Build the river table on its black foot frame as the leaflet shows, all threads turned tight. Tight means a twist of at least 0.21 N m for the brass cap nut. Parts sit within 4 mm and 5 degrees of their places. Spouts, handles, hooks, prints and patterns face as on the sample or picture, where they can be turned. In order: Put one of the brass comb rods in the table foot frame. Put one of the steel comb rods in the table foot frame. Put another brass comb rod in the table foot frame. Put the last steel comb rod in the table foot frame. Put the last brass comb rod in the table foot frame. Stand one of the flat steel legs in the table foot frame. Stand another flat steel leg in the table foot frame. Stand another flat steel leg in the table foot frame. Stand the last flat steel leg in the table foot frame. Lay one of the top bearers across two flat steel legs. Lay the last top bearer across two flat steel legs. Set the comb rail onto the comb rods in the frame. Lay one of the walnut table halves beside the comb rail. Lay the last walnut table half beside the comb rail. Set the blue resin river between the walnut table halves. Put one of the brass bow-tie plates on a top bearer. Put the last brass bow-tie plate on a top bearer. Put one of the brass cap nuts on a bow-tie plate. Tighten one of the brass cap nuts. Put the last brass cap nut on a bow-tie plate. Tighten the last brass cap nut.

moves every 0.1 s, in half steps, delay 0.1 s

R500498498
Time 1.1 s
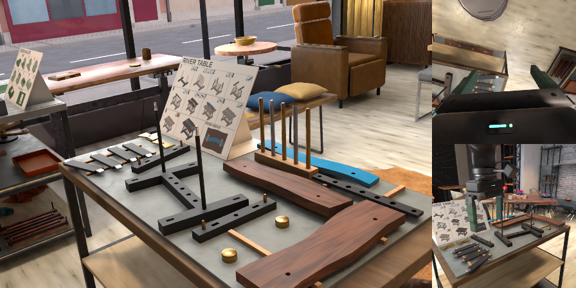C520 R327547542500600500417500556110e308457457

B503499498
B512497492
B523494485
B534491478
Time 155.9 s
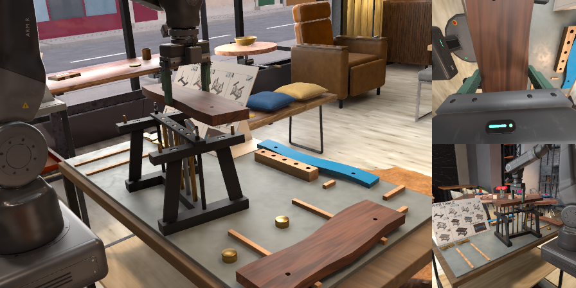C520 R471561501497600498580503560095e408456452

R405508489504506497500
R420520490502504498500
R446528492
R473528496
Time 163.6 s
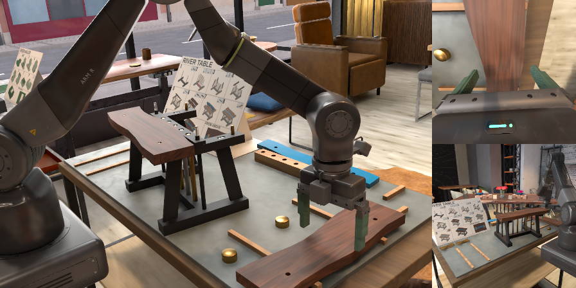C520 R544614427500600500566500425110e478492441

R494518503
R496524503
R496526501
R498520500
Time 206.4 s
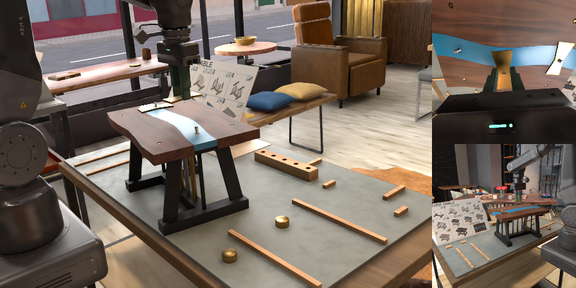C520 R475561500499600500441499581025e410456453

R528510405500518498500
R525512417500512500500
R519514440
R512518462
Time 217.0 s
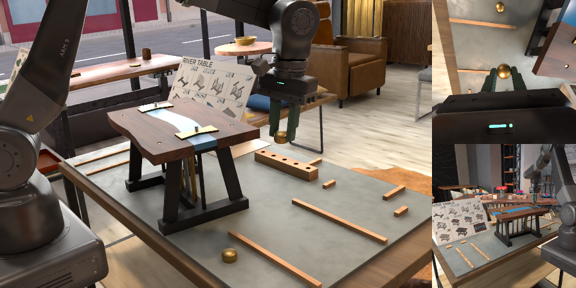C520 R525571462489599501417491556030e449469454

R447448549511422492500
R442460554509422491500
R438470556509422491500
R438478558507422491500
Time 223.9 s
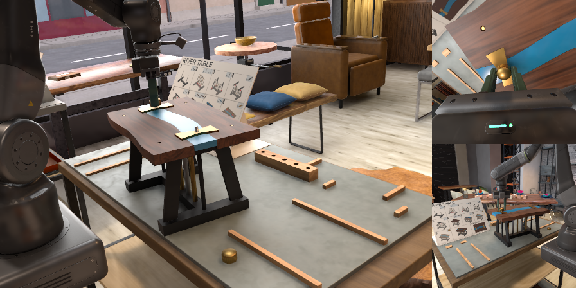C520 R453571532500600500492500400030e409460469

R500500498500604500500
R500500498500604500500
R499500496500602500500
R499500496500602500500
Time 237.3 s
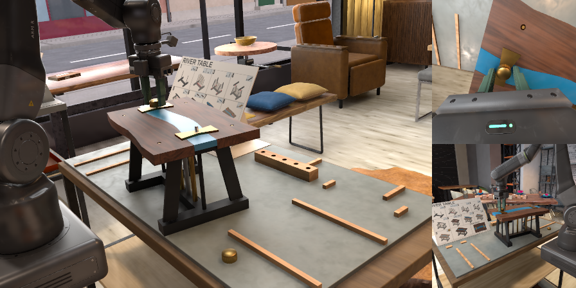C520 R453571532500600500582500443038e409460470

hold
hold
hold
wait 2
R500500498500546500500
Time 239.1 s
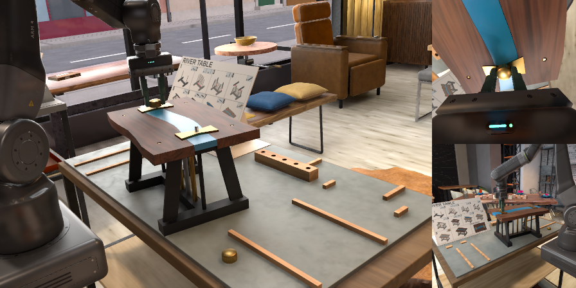C520 R453572532500600500402500480030e409460470

R499500496500610500500
R499500496500610502500
R499500496500608502500
R499500496500608502500
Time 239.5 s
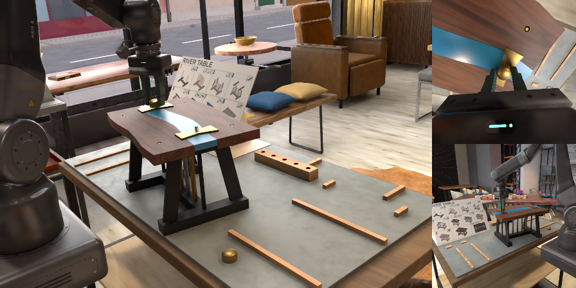C520 R453572532500600500426500567030e409460470

R499500496500610500500
R499500496500610500500
R500500498500610500500
R500500498500610500500
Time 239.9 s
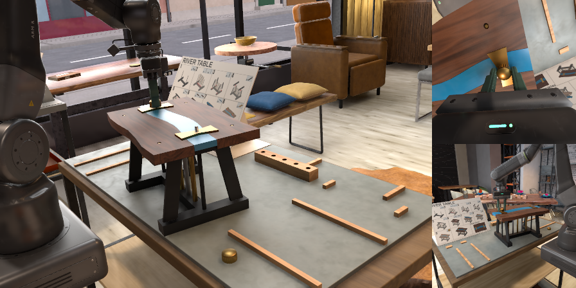C520 R453572532500600500500500600030e409460470

R500500498502610500500
R500500498502610500500
R500500498502610500500
R500500498502608500500
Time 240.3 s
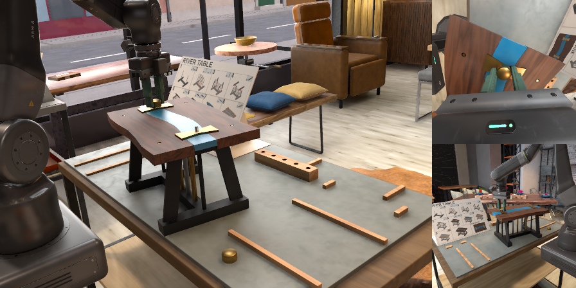C520 R453572532500600500567500574030e409460470

R500500498502608500500
R500500498500610500500
R500500498500602500510
R500500498500564500508
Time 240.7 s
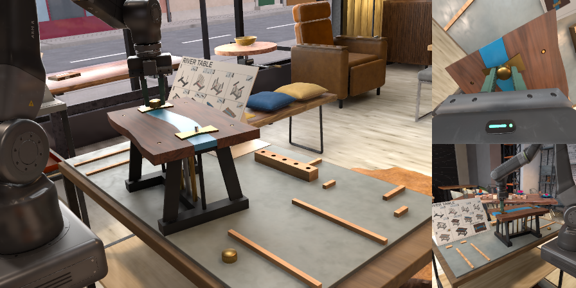C520 R453572532500600500600500492030e410460470

hold
hold
R500498498500492500500
R500498498500454500500
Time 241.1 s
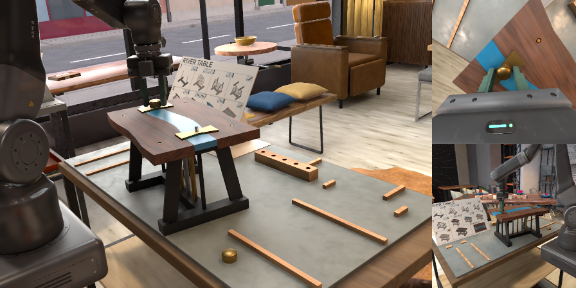C520 R453572532500600500599500485038e410460470

R500498498500412500500
R500500498500394500500
R500500498502392500500
R500500498502390500500
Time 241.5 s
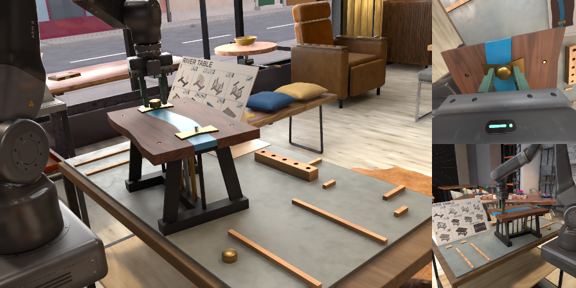C520 R453572532500600500583500555038e410460470

R500498498500390500500
R500498498500390500500
R500498498500390500500
R500498498500392500500
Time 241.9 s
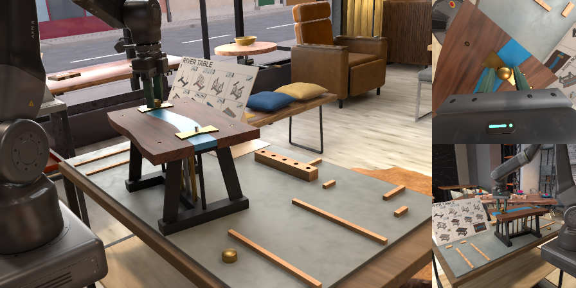C520 R453572532500600500514500599038e409460470

R500500498500392500500
R500500498500390500500
R500500498500390500500
R498498498500392500500
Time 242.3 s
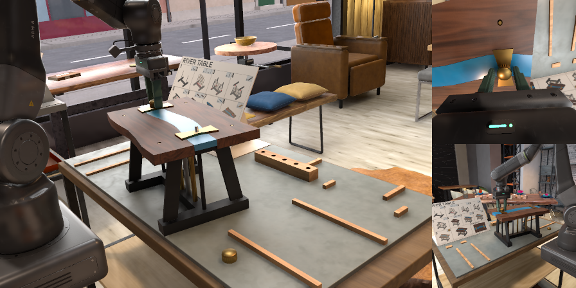C520 R453572532500600500436500577038e410460470

R498498498500392500500
R500498498500390500500
R500500498500390500500
R500500498500390500500
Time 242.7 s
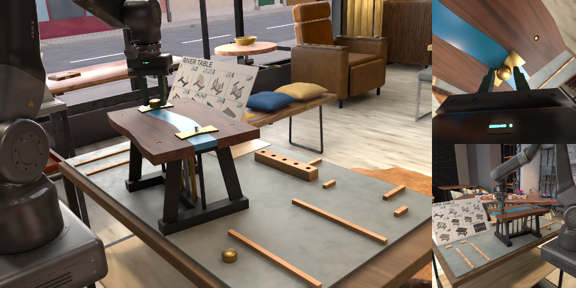C520 R453572532500600500400500505038e410460470

R500498498502390500500
R500498498502392500500
R500498498500392498500
R500500498500390498500
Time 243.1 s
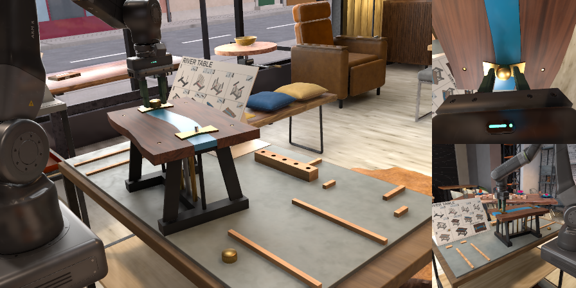C520 R453572532500600500422500437038e409460470

R500500498500390500500
R500500498500390500500
R500498498500392500500
R500498498500392500500
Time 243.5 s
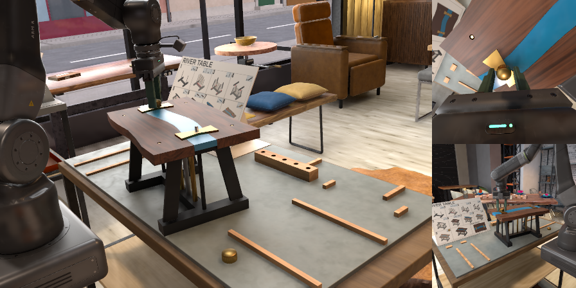C520 R453572532500600500495500400038e409460470

R500498498500390500500
R500500498500390500500
R500500498500398500500
R500498498500438500500
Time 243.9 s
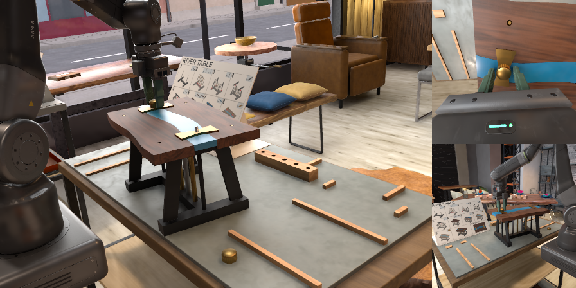C520 R453572532500600500576500435038e409460470

R500498498500478500500
hold
R500500498502500500462
hold
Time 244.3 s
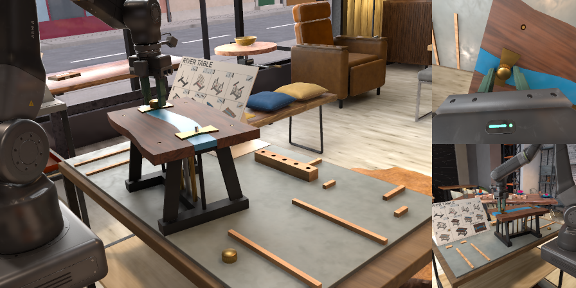C520 R453572532500600500582500443038e409460470

hold
hold
hold
R500498498
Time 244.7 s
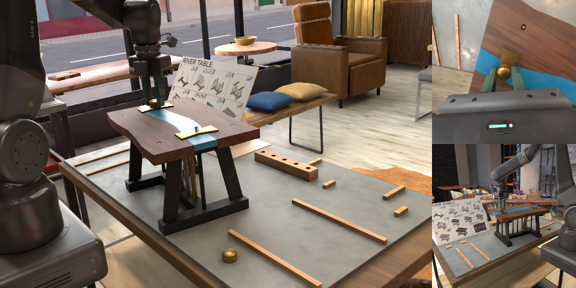C520 R453572532500600500582500443029e409460470

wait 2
R500498498500548500500
R500498498500594500500
R500498498500608500500
R500498498500608500500
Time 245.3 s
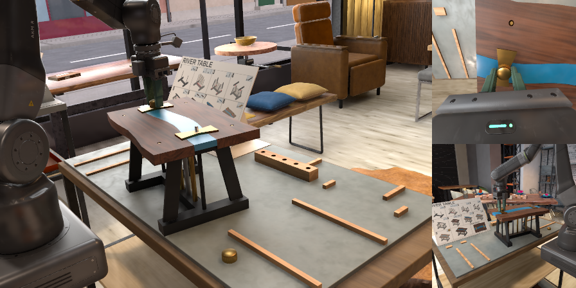C520 R453572532500600500549500413029e409460470

R500498498500608502500
R500498498500610502500
R500498498500610500500
R500498498500610500500
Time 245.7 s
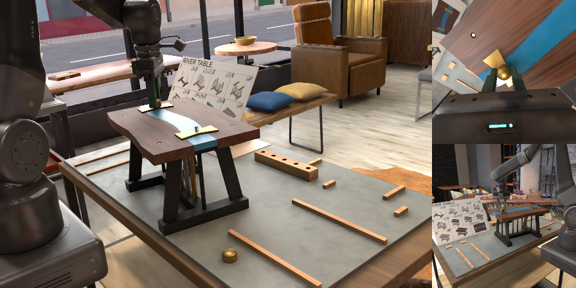C520 R453572532500600500468500405029e409460470

R499498496500610500500
R499498496500608500500
R499498496500608500500
R499498496500610500500
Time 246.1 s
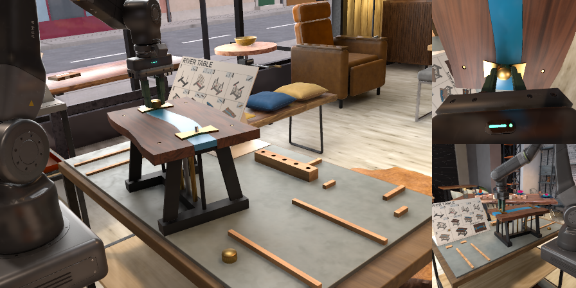C520 R453572532500600500413500450029e409460470

R499498496500610500500
R499498496500610500500
R499498496500610500500
R499498496500610500500
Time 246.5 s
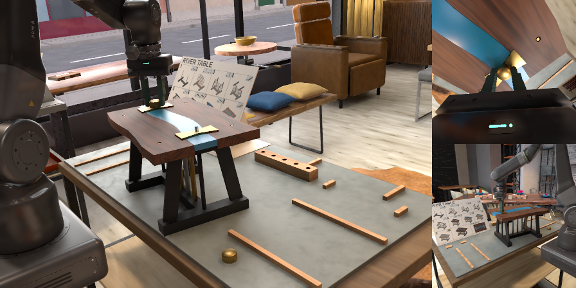C520 R453572532500600500409500541029e409460470

R499498496500610500500
R499498496500608500500
R499498496500608500500
R499498496500610500500
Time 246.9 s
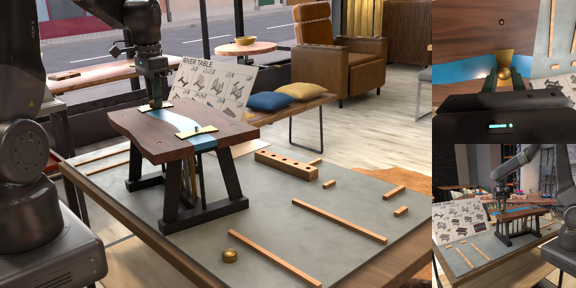C520 R453572532500600500459500591029e410460470

R499498496500610500500
R500498498500610500500
R500498498500610500500
R500498498502610500500
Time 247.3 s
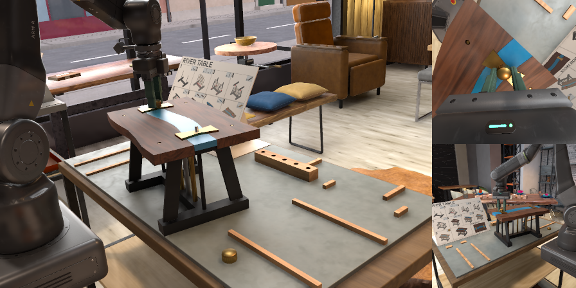C520 R453572532500600500541500591029e410460470

R500498498502610500500
R500498498500608500500
R500498498500608500500
R500498498500602500510
